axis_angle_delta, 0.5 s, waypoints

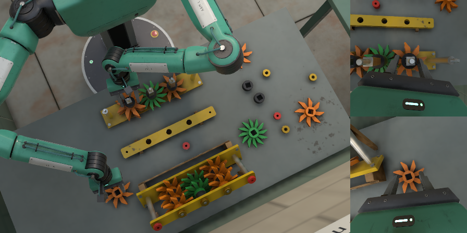R 686 -282 62, 50 -4 -86, -9 -100 -1, 57. L 400 -86 104, 50 -8 -86, -16 -99 -1, 52. Base. Camera 712 -60 1367, -14 8 -99, 43 90 1

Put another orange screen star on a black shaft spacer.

right position: 0.0 0.0 0.0
left position: 0.2 0.4 7.1; gripper: 5.7
base: 0.0 0.0 0.0
